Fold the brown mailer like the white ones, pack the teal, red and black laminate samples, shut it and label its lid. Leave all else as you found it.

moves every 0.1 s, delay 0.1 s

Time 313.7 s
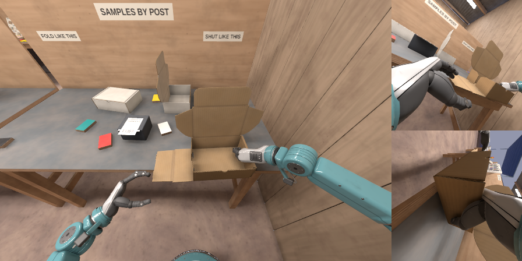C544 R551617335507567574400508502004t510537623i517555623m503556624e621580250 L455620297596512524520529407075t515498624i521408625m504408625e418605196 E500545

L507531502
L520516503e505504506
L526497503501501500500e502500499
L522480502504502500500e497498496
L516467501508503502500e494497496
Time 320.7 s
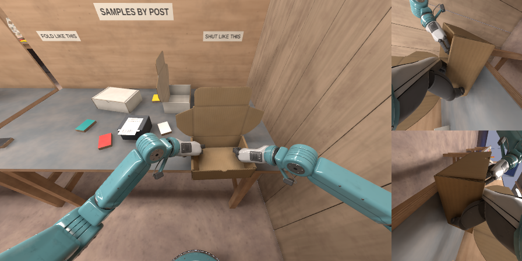C544 R551617335507567574400508503004t510537623i517555623m503555624e620580250 L497614335505582558401511494017t515466623i522433626m504435625e423604263 E500545

Lt504480492i498519493
Lt504479492i498519493m500510496
Lt504479491i499518493m500510496
Lt504478491
Lt504478491m500507498
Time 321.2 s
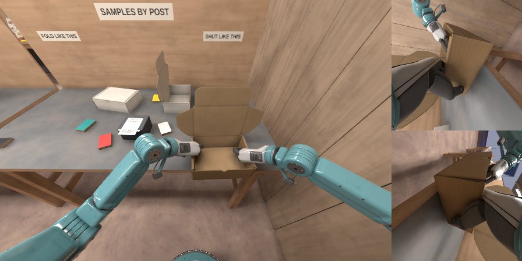C544 R551617335507567574400508503004t510537623i517555623m503555624e621580250 L496614335507581558401512494005t516461622i520442623m505440623e423605263 E500545

L502501501500500500500t504477490i500513495
L503501500504500504500t504480492i500512496
L504502499509500509500t503483493i500510497m500506498
L504503499511500511500t503486494i500509497m500505498
L504505499512500512500t502487495i500508497m500504498
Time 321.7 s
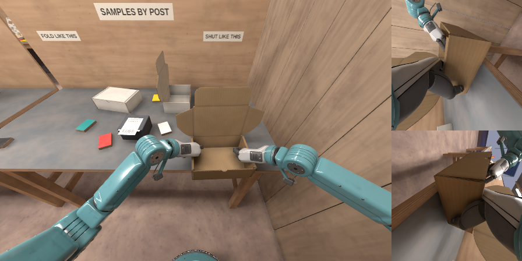C544 R551617335508567574400508503004t510537623i517555623m503555624e621580250 L496614335501578563400506495004t516461622i520442624m504441624e423605262 E500545

L504508499511500510500i500507497
L503512499510500508500t502488495m500503498
L502515500506500505500i500506498m500502499
L501517500
L501520500t502487496i500506498m500501500e501505491
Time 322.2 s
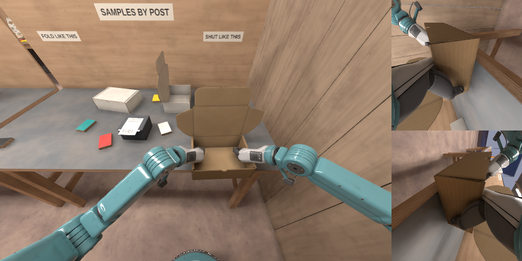C544 R551617336508567574400508503004t510537623i517555623m503555624e621580250 L496615335491564576400493494005t515462622i521443623m504442623e424607260 E500545

L501522500t502487496e501505490
L500522501t503487496e499504491
L500521501
hold
hold
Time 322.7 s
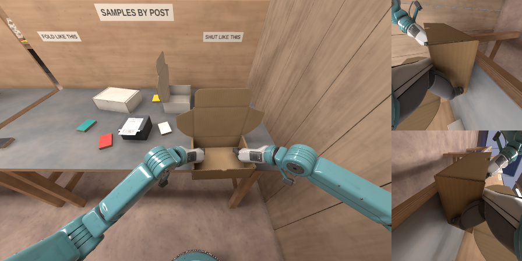C544 R551617336508567574400508503004t510537623i517555623m503555624e620580251 L497616335491567574400493494006t512464623i521444623m504443623e425607260 E500545

L499515502t504487496i500504499
L499511502504501502500t502494498i500502499
L500507502t500501500i500499500
L500504502m500499500
L500501502t500502500i500498500m500498500
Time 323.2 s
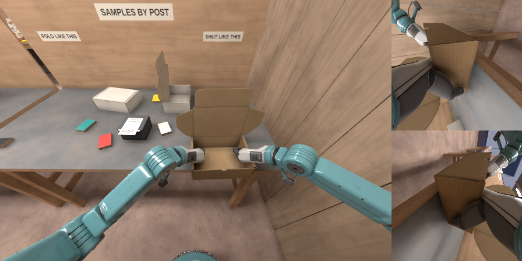C544 R551617336508567574400508503004t510537623i517555623m503555624e620580250 L497616335490567574401492494007t512465623i521443623m504443623e425607260 E500545

L500498502502501500500t500499500i500500499m500499500
L500493503495500498500t500501500i500498500m500497500
L500487504488500496500t500503500i500498500m500497500
L501480504484501494500t501507500i500492501m500493501
R503515501t506525490i503486494m501492497 L501474501484501493500t501505501i500494502m500495502
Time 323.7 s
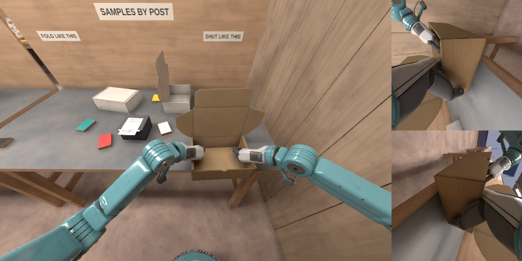C544 R551617335507567574400508502004t510537623i517555623m503555624e621580250 L496613335492572568400494495012t512467623i521441623m504440623e426605264 E500545

R503512501t502509498i501496499m500497499 L500469494489500493500t502508501i500490502m500492502
R503508501t500499500i499500500m500501500 L498466487494499493500t502504501i500495501m500495501
R503504501t500499500i499501500 L493467487496497491500t502507500i500493500m500492500
R502500501t500498500i499502500m500502500 L487470492495496489500t501502500i500499500m500498500e497500499
R502498501t500498500i499502500m500502500 L481477498492496487500t500506500i500494500m500494500
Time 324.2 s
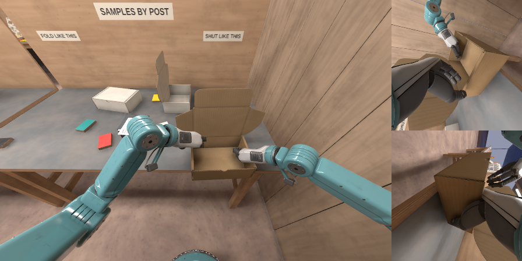C544 R551617335507567574400508502007t510534624i517556624m503557625e621579250 L495596330503584554400508494030t515476624i521430625m504431625e427600271 E500545

R501495501502500501500i499502499m500503499 L478483502490495486500t500503500i500498500m500498500
R500490504495499502500t502492500i500509500m500508500 L476487504489495485500t500505500i500495500m500495500
R500486506487497504500t503496500i501505501m500504500 L476490504489495485500t500502500i500498500m500498500
R501482506483496506500t503493500i503510502m500508501 L477491505489495485500t500504500i500496500m500496500
R501479503483496506500t503497500i503505501m501504500 L478492505489495485500
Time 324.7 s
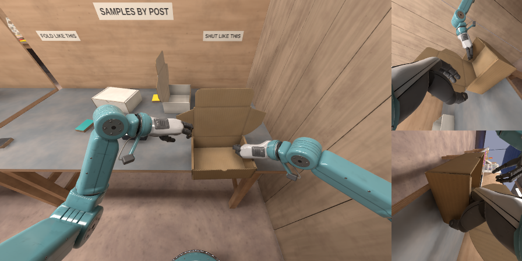C544 R551612336504572569400505500020t512529624i517564624m503563625e621576253 L484587329522589540407531482042t515481624i521425625m504425625e422601268 E500545

R500477494489497504500t502495501i503507501m501507501 L479492505489495485500t500504500i500497500m500497500
R499477485494498503500t501498500i502502500m501503500 L480493505489495486500i500498500
R498478477496499502500t501494500i502505500m500506500 L481492505488495486500t500503500i500497500m500497500e501502497
R496480474497499501500t501498500i501501500m500502500 L482493506488495486500
R493487478497499501500t501494500i501506500m500506500 L484493507488495485500t500503500i500497500m500497500
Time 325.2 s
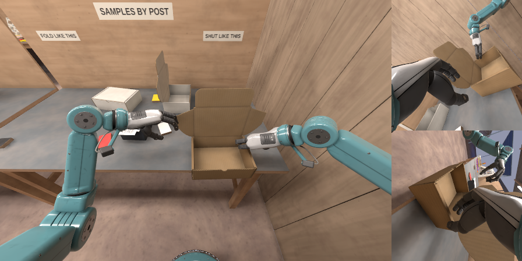C544 R550600331495584555400498495032t515524624i520571625m504570625e624569256 L474582331544587524421550465049t515486624i521421625m504421625e420602266 E500545

R490493486497499501500t500497500i500502500m500503500 L485493507488495486500
R485498493497499501500t500494500i500506500m500506500 L488492507488495486500t501503500i500497500m500498500
R482501497496500501500t500498500i500502500m500502500 L492490508489495486500m500498500
R480503499495500501500t500494500i500506500m500506500 L495490508489495486500t500502500i500498500m500497500
R480504501495499500500t500498500i500502500m500502500 L497491508488495486500t500502500i500498500
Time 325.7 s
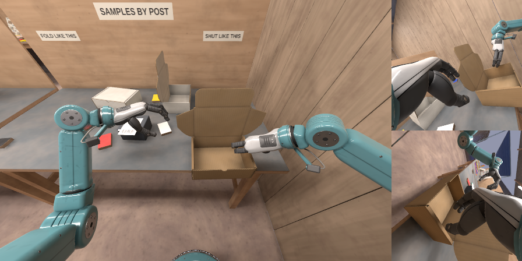C544 R544597323493587550400496494045t515517624i521577625m504577625e623569257 L468577335564576511440559447057t515489624i521417625m504418625e421602266 E500545

R481505502496499500500t500493500i500507500m500507500 L498492508488495485500t500502500i500498500m500498500e500501499
R483507504497500500500t500498500i500502500m500501500 L499492508489495485500t500502500e498501497
R486513507t500494500i500506500m500505500 L500492507489495485500t500502500i500498500m500498500
R489520511499500500500 L501492507489495485500t500502500e504503496
R491530513i500503500 L501493507489495485500t500502500i500498500m500498500e500503495
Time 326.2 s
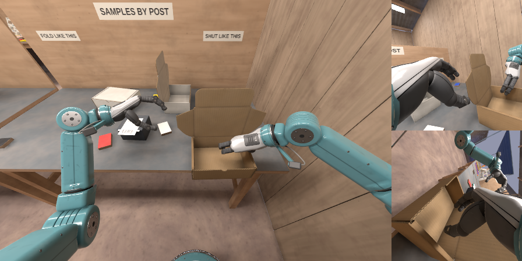C544 R534601325493590544400495494055t515512624i521582625m504582625e616575265 L467571339582557503462559429062t515492624i521415625m504415625e423603265 E500545

R492537512 L501493507489495486500t500502500m500498500e496503494
R496535507 L502493507489495485500t500502500i500498500e501504494
R499528503 L504494507489495485500t500502500m500498500e504505493
R500523500 L505493507489495485500t500502500i500498500e503505493
R500520500 L506493507490494485500t500502500i500498500m500498500e499504492
